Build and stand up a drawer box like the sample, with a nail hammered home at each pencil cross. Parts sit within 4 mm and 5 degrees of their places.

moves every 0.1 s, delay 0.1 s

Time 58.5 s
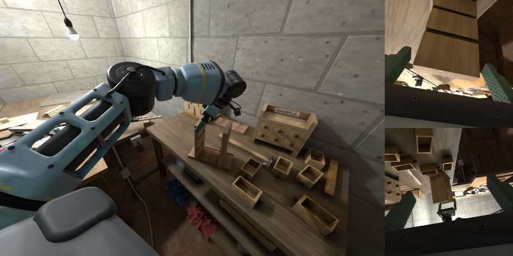C534 R621559261440568542442500418110e626550172 L505578376455587519459500409110e461523328 E531535

L489463502499504499500
L474471506498509498500
L458484510496514497500e447485505
L450492512495516496500e439491505
L449493511495516495500e438496502
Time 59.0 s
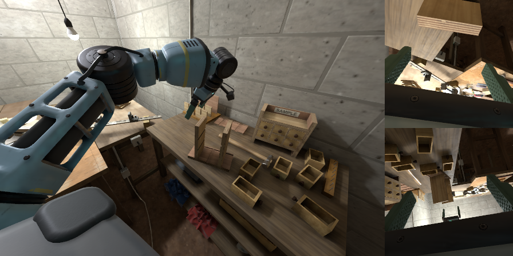C534 R621559261440568542442500418110e626550172 L491564379462590522445498416110e441515330 E531535

L451492510495516496500e442500498
L451492510495516496500e446502495
L451495511496517496500
L451500513496516497500
L453509515497516497500
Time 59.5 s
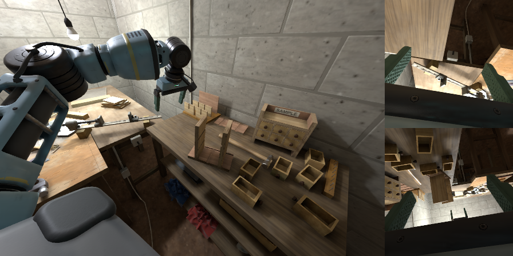C534 R622559261440568542442500418110e626550172 L464561384477594524422497438110e412518327 E531535

L455518517497515498500
L457524518498515499500e468518492
L459526518499514499500e472518492
L460527518499514498500e475518492
L461527518499514498500e478518492
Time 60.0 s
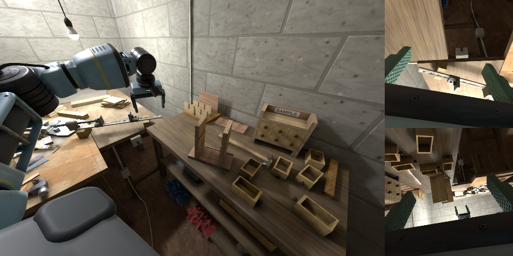C534 R622559261440568542442500418110e626550172 L441572393488596524408498462110e395528323 E531534

L464525517500513499500e482514492
L467523515500512499500
L473519512499510499500
L480514509499507499500
L490507505500504500500
